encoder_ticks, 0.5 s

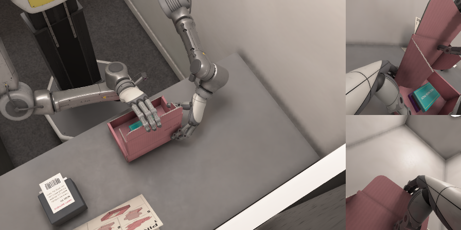R joints 29 16 -69 89 -75 -80 100, 614 6 1099, 93 -11 -36, 36 -4 93, 80, tips 11 3 134, 25 99 135, 6 99 136, -12 99 131. L joints 20 22 -17 90 70 -69 16, 585 110 929, -42 -65 -63, -90 40 18, 104, tips 9 11 133, 25 -112 135, 6 -112 136, -12 -113 132. Torso joints 908. Base. Camera 958 -236 2170, -29 27 -92, 59 80 5
2381,2231,1264,3056,1197,1135,3180,80,11,3,134,25,99,135,6,99,136,-12,99,131,2274,2304,1851,3072,2843,1258,2234,104,9,11,133,25,-112,135,6,-112,136,-12,-113,132,908,0,0,2048

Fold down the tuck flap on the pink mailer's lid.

2383,2230,1240,2988,1111,1112,3269,80,11,3,134,25,99,135,6,99,135,-12,99,131,2266,2301,1854,3070,2846,1270,2213,103,9,7,134,25,-113,135,6,-112,135,-12,-113,132,908,0,0,2048
